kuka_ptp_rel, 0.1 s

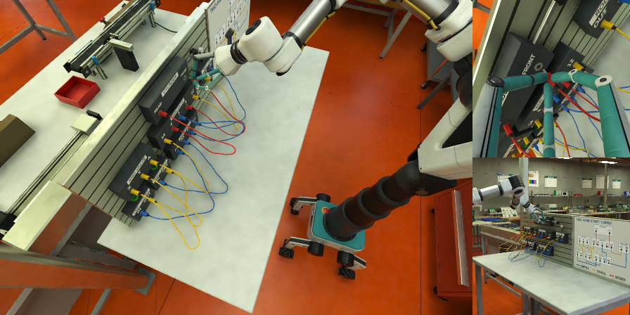R joints 111 21 -120 94 58 -59 -88, 800 -38 336, 71 -4 -70, -70 4 -72, 7, tips 0 -12 200, 8 1 196, -9 -1 196. Torso joints 476. Base. Camera 492 507 899, 14 -47 -87, -95 -31 2

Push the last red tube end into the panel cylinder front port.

PTP_REL {A1 -0.03, A2 1.56, A3 0.18, A4 -0.59, A5 1.27, A6 3.99, A7 -5.80}
GRIP(8.4)
